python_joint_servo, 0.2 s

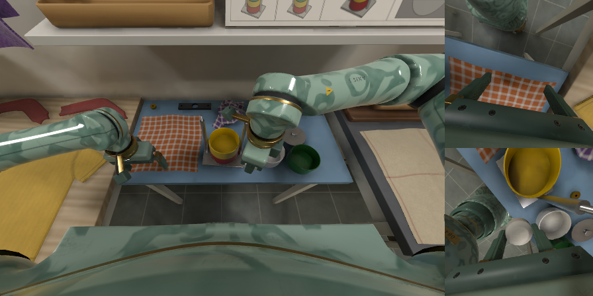R joints 96 29 -92 134 -131 110 2, 328 -84 133, 0 -1 -100, 92 -40 1, 52. L joints 66 64 -78 135 100 -106 106, 345 249 46, -1 0 -100, -5 100 0, 110. Torso joints 269. Base. Camera 160 0 505, 48 0 -88, -1 -100 0
right.servo_j([1.677, 0.509, -1.599, 2.335, -2.289, 1.921, 0.043])
right.gripper.move(0.052)
left.servo_j([1.151, 1.114, -1.354, 2.356, 1.745, -1.848, 1.858])
left.gripper.move(0.110)
torso.move(0.269)
base.move(0.000, 0.000, 0.000)

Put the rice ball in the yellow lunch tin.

right.servo_j([1.670, 0.372, -1.590, 2.263, -2.292, 1.932, 0.101])
right.gripper.move(0.051)
left.servo_j([1.151, 1.114, -1.353, 2.356, 1.744, -1.846, 1.857])
base.move(0.000, 0.000, 0.001)
